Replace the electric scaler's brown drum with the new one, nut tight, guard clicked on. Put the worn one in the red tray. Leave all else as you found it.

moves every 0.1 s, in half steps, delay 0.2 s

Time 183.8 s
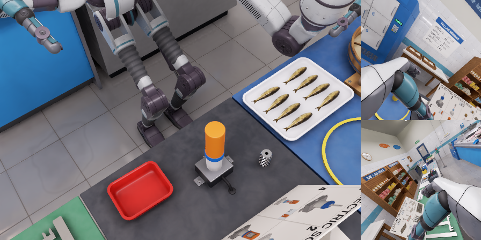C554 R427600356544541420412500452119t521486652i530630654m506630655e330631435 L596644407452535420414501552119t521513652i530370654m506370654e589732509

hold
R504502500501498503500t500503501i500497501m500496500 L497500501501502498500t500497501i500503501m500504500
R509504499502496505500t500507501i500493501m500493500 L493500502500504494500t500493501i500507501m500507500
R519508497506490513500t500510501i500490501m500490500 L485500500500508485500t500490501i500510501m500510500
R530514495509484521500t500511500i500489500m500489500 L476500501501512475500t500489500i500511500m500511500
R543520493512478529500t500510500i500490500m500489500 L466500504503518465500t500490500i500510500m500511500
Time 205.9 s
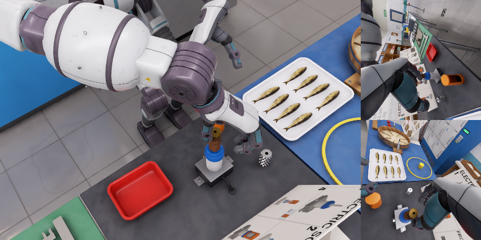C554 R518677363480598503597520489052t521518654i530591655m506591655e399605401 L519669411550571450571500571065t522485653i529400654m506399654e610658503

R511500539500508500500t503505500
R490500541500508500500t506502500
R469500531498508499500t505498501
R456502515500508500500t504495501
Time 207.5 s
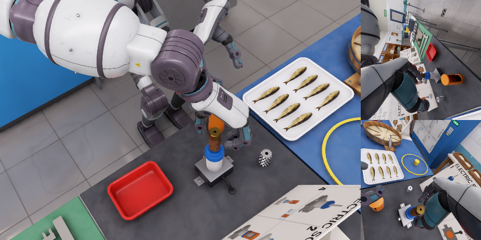C554 R511676369481598505595520475045t521525654i530591655m506591655e390602406 L519669411550571450571500571065t522485653i529400654m506399654e610658503

R520500476
R523500464
R530500467
R540500481t501503499
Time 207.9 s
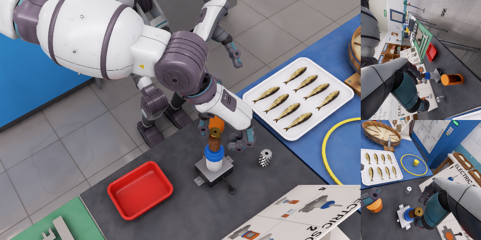C554 R514676365481598505595520475048t521523654i530591655m506591655e394602404 L519669412550571450571500571065t522485653i529400654m506399654e610658503

R543500506t502503499
R535500527
R514500540
R494500543
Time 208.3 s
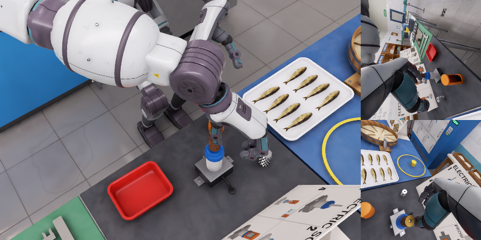C554 R522676363481598505595520475043t520527653i530591655m506591655e402601403 L519669411550571450571500571065t522485653i529400654m506399654e610658503

R472500534t502497501
R459502518t501494501
R454502492t498492501
R458502475t495492501
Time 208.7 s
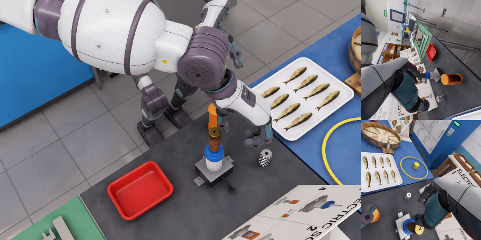C554 R521676371481598505595520475040t526531652i530591655m506591655e397600405 L520669412550571450571500571065t522485653i529400654m506399654e610658503

R464502477t492494501
R473502492t492500500
Rt498502500
Rt501503500
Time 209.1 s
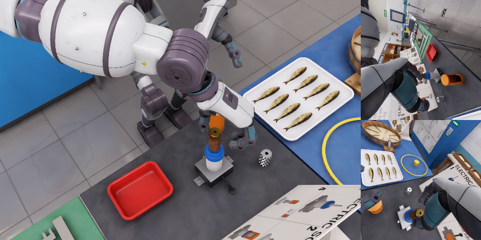C554 R512676368481598505595520474049t520521654i530591655m506591655e390602406 L519669411550571450571500570065t522485653i529400654m506399654e610658503

R499500502t502503500
hold
hold
hold
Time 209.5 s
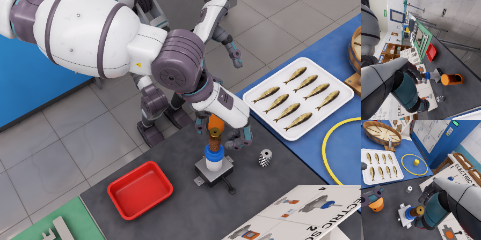C554 R512676369481598505595520475046t521524654i530591655m506591655e390602406 L519669412550571450571500571065t522485653i529400654m506399654e610658503

R497496501500500496500t500505500i500496500m500496500
R496496505498500488500t500506500i500495500m500495500
R491494505495500481500t500506500i500495500m500495500
R490494505494500476500t500506500i500495500m500495500
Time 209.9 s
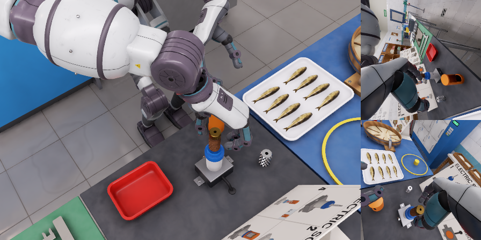C554 R511676369483598504595518475042t521527654i530589655m506589655e387603406 L519669411550571450571500571065t522485653i529400654m506399654e610658503

R490494505494500478500t500506500i500495500m500495500
R494496504496500483500t500505500i500495500m500495500
R499498504t500505500i500495500m500495500
Rt500506500i500495500m500495500
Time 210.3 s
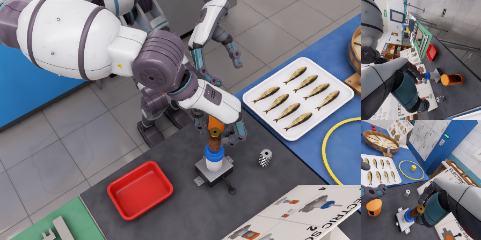C554 R510675369497600500597503474028t521534654i530582655m506583655e377608407 L519669411550571450571500571065t522485653i529400654m506399654e610658503

Rt500506500i500495500m500495500
Rt500501499i500499500m500495500
Rm500495500
R500502500500496500500m500495500
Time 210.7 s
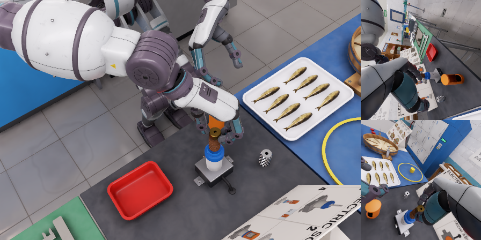C554 R510674370500600500597500474020t521537654i530578655m506577655e376609407 L519669411550571450571500571065t522485653i529400654m506399654e610658503

R500502500500470500500t500505499i500496499m500499499
R498502499500442500500t501511498i500493498m500499499
R497502497501428498500t501516496i500490497m500498498
R499500497503426499500t501516496i500490497m500496498
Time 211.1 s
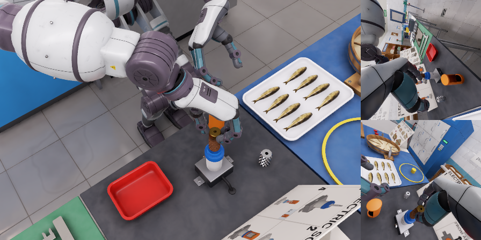C554 R510675370500600499600500494018t521538653i530578655m506574655e377614404 L519669412550571450571500571065t522485653i529400654m506399654e610658503

R500500500502424501500t501516496i499488497m500495498
R500500500502426501500t501516495i499488496
R500498500502438501500
R500494500502452501500
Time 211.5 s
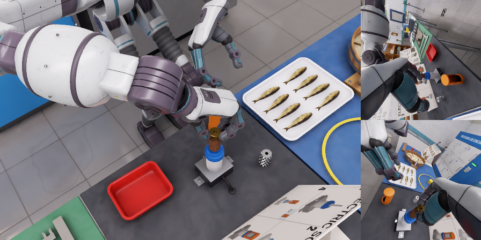C554 R510675370500600499592500540016t522540653i530578655m506574654e385622397 L519669411550571450571500571065t522485653i529400654m506399654e610658503

R500488500499458502500
R500484500499462502500
R502482501499474502500
R500482500 L501500498
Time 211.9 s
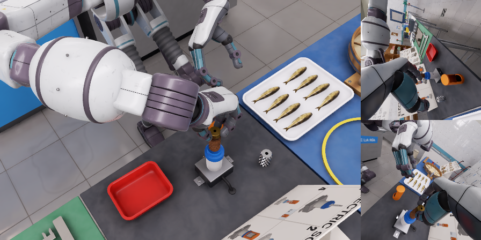C554 R510673369501600500570500571015t522540653i530578655m505574654e393623394 L519669411550571450571500571065t522485653i529400654m506399654e610658503

R497476497501502503500t501513496i499490497 L494500487
R491470490502510501500t501511497i499491497m501496498 L485498473
R483470478500518500500 L474496447e473488459
R472476467500524500500 L465496426
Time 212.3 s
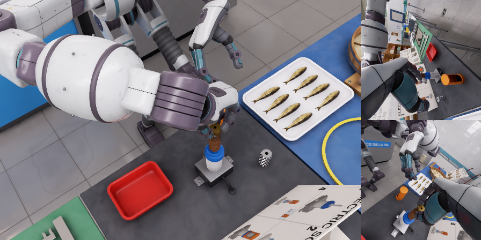C554 R509668369500600500569500572016t522539653i530578655m506574654e395622394 L518669409550571450571500571065t522485653i529400654m506399654e608658501

R466480461500530500500t500511497i500491498 L458496410
R464484456500534500500 L455496407
R463488453500536500500 L457494408
R463488453498536499500 L461496418e448492445
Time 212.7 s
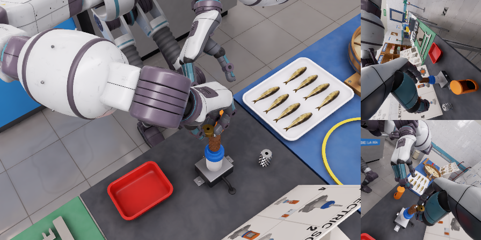C554 R504664362500600500580500560016t522539653i530578655m506574654e388621397 L511668394550571451571499571065t522485653i529400654m506399654e599656488

R460490454498534499500 L471496437e462492461
R462488455498534499500t500513497i499490497 L479496460e473498475
R462490455500536500500t500514496 L490498481e487500489
R464490456500536500500t500515496i499489497 L498500495
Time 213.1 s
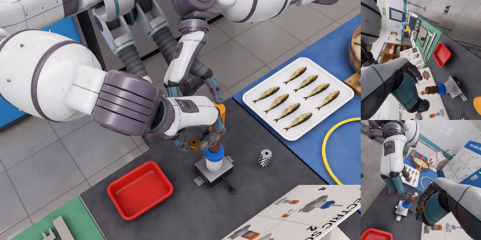C554 R496662352500600500593500538016t522539653i530577655m506574654e380622399 L504667379550571451571499571065t522485653i529400654m506399654e590655479

R464492456500534500500t501516495m500495498
R467492459498532499500i500488496
R474494468498524499500
R482496480499516502500
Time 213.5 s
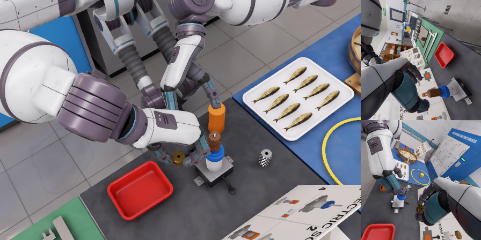C554 R489660343500600501599500513016t521539653i530577655m506574654e374622402 L503667378550571450571500571065t522485653i529400654m506399654e589655479

R492496488
Rt501511497i499492498m500496499
R502500501498500499500
hold
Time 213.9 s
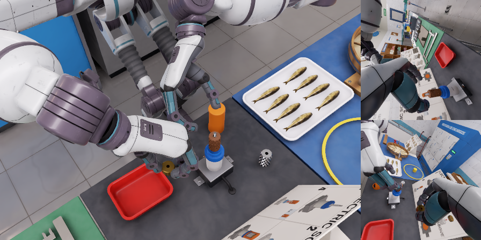C554 R485659339500600500600500503015t521539653i531577655m506574654e373621403 L503667378550571450571500571065t522485653i529400654m506399654e589655479

hold
L503508497t500498500i500502500m500502500
L508518490t500495500i500505500m500505500
L515534484
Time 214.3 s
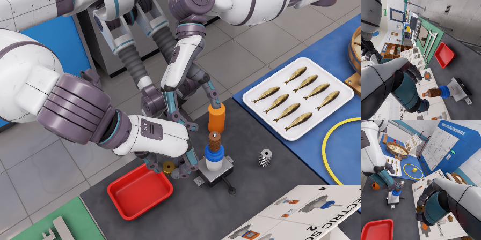C554 R485659339500600500600500503016t521539653i530577655m505574654e372621403 L503667378550571450571500571064t522485653i529400654m506399654e589655479

L521546480t500496500i500505500m500505500
L524552477t500496500i500505500m500505500
L521550478498500499500m500505500
L515538484t499496500i500504500m500505500
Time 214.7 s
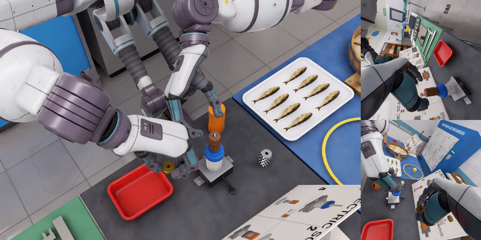C554 R485659339500600500600500503016t521539653i530577655m505574654e372622403 L507675374550571451571499571054t522480653i529405654m506405654e591661480

L509526488t499496500i500504500m500505500
L504512495t500496500i500504500m500505500e505500504
Lt500496500i500504500m500505500e500498500
Lt500496500i500504500m500505500
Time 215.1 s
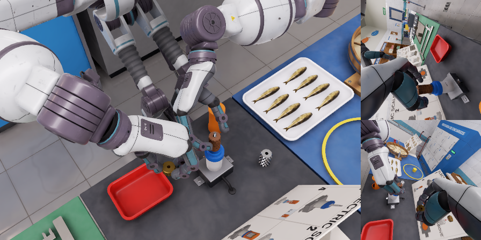C554 R485659339500600500600500503016t521539653i530577655m505574654e372622403 L510682371550571450571500571044t521475653i529411654m506412654e592665480

Lt500496500i500504500m500505500
Lt500496500i500504500m500505500
Lt500496500i501504500m500505500
Lt500496500i501504500m500505500
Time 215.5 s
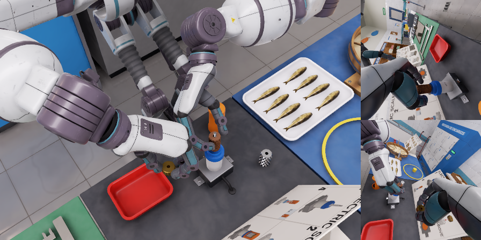C554 R485659339500600500600500503016t521539653i530577655m505574654e372622403 L510682371550571450571500571034t521471653i529416654m506418654e592664480

Lt500496500i500504500m500500499
Lt500495500i500504500m500499499
Lt500495500i500499500m500499500
Lt500499500i500501500
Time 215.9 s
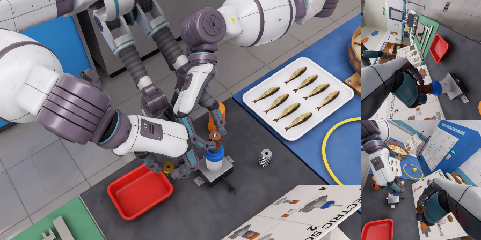C554 R485659339500600500600500503016t521539653i530577655m505574654e372622403 L510682371550571450571500571026t522466653i530420654m506420654e592664480

Lt500495499i500504499m500502500
Lt501491497i500509498m500505498
Lt501487496i500510497
hold
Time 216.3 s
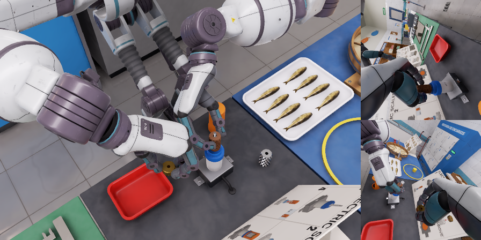C554 R485659339500600500600500503016t521539653i530577655m505574654e372622403 L510682371550571450571500571023t522464653i530420655m506420654e592664480

L500498500t501487497i499510497m500505499
L500494500
L500488500
L500474500
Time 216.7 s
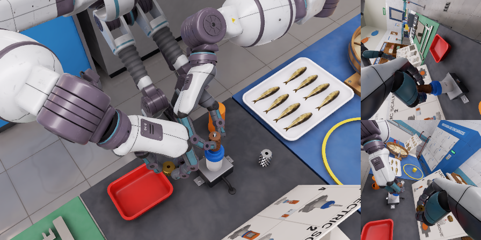C554 R485659339500600500600500503016t521539653i530577655m505574654e372622403 L510682371550571450571500571022t522464653i530421654m505422654e592664480

L500458500
L500444500
L500438500e496460499
L500434500e494456498
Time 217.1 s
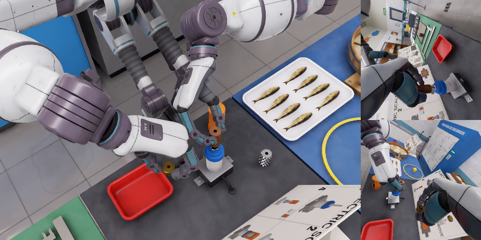C554 R485659339500600500600500503016t521539653i530577655m505574654e372622403 L510672371550571450571500571022t522464653i530421654m505422654e591660480

L496436499e493458497
L484448496
L467466491
L445502483
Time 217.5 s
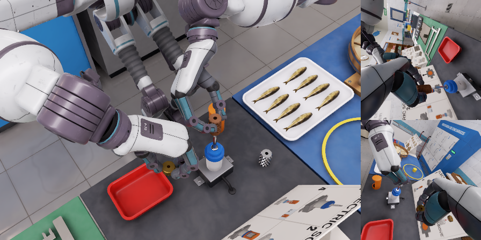C554 R486659339500600500600500503016t521539653i530577655m505574654e372621403 L509661370550571450571500571022t522464653i530421654m505422654e589652479

L428534476
L420562475
L420572475e448528458
L421578477e445530459
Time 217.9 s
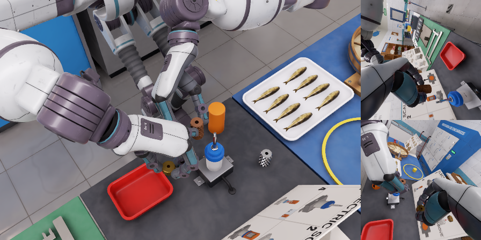C554 R485659339500600500600500503016t521539653i530577655m505574654e372621403 L493669366550571450571500571022t522464653i530421654m505422654e579653470

L419576477e446508464
L416576478e447470471
L419574477e443460471
L423572478e438494467
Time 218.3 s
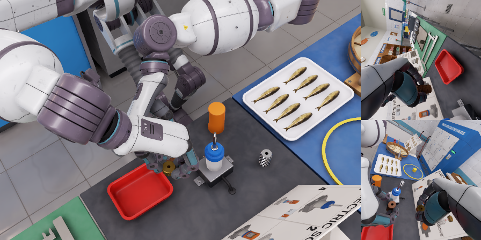C554 R486659339500600500600500503016t521539653i530577655m505574654e372622403 L479683361551571450570500571022t522464653i530421654m505422654e568654463

L429572479e442526468
Rt500511498i499491497m501496498 L445556483e452530475
L463536490e469516486
L483516495e484512492
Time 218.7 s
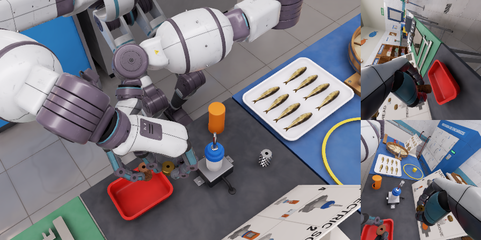C554 R485659339500600500600500503016t521539653i530577655m506574654e372622403 L463697356551570450570500571022t522464653i530421654m505422654e555655457

Le498504499
hold
L500498500
hold
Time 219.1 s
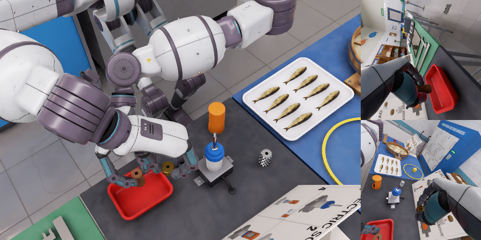C554 R485659339500600500600500503016t521538654i530577655m506573654e372621403 L462698356550570450571500571022t522464653i530421654m505422654e554657456

hold
L502500501
hold
hold
hold
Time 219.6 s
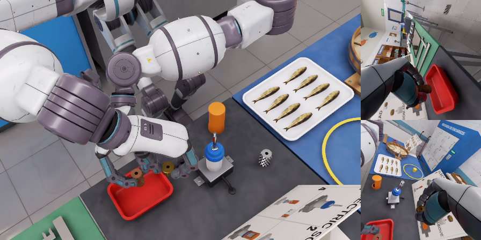C554 R485659339500600500600500503016t521538654i530577655m506573654e372622403 L462699356550570450571500571022t522464653i530421654m505422654e554657456

L499508497
L499516497
L498532495
L498540495
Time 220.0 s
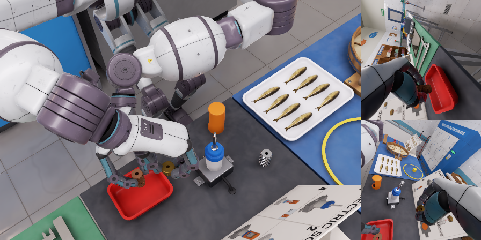C554 R485659339500600500600500503016t521538654i530577655m506573654e372622403 L462700356550571450571500571022t522464653i530421654m505422654e554658456

L496546494
L498544495e496520499
L497534497
L498524499t500487497m501503499
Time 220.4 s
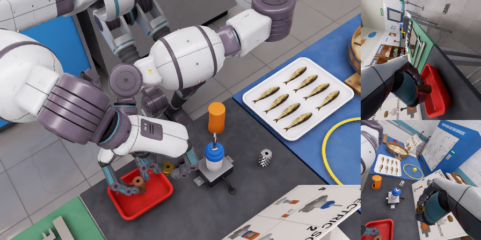C554 R485659339500600500600500503016t521538654i530577655m506573654e372621403 L462709354550570450571500571022t522464653i530421654m505422654e553663455

L499516502
L500508500
L500504500
hold
